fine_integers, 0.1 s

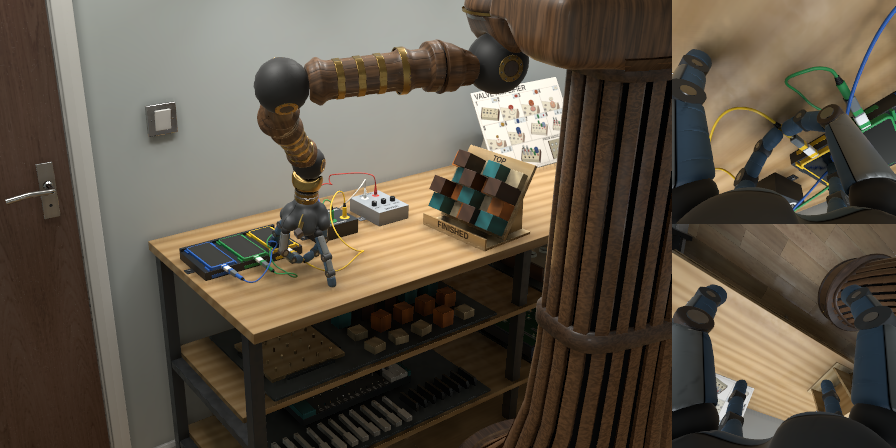R 410 -497 283, 0 0 -100, 0 100 0, 195, tips 0 -110 179, 109 0 179, 0 109 179, -109 0 179. L 461 541 25, 13 4 -99, -28 96 0, 1, tips 0 9 163, 125 0 172, 5 -11 164, -125 1 172. Base. Camera -1331 1166 938, 85 -34 -39, -38 -93 -1
40958,-49689,28335,-4,-31415,-8,19540,0,-10963,17891,10945,2,17896,1,10942,17898,-10945,2,17896,46105,54135,2477,-4276,29737,258,62,0,939,16349,12526,-23,17197,493,-1083,16364,-12502,62,17230,0,0,0

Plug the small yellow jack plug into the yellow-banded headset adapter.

41057,-49647,28329,-4,-31390,17,19540,0,-10955,17894,10935,2,17900,1,10935,17900,-10935,2,17900,46872,54304,2116,-4244,29834,227,0,0,-1662,13650,11827,-25,17591,-8,2616,12165,-11748,-44,17585,20,3,-1
